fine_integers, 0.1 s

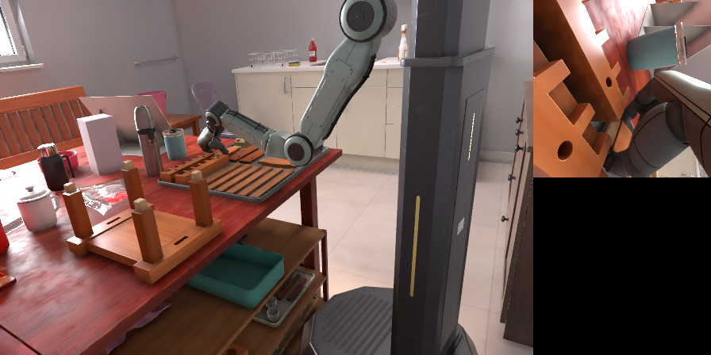R 745 -2 24, 11 -57 -82, 98 19 0, 29, tips 19 23 149, 20 90 150, 8 52 90, -13 48 80. Base. Camera -407 902 469, 65 -66 -36, -73 -68 -9
74458,-167,2436,16617,20225,-5272,2936,1934,2259,14920,1962,8977,15050,798,5233,8958,-1345,4822,7952,0,0,0

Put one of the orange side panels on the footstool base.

74550,-199,2406,16619,20227,-5262,1436,2024,3168,14726,2056,8060,14856,798,5233,8757,-1349,4849,7931,-22,0,2
